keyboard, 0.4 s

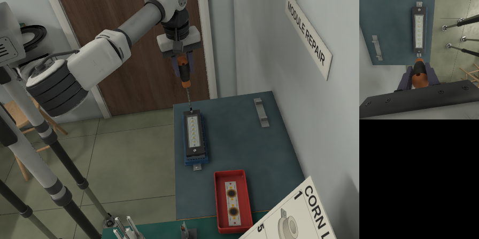R -74 544 755, 0 100 0, -97 0 -26, 31. Camera 759, -11 70 71, 99 16 0

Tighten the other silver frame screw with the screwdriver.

> a1 r2 s1 q47 x10
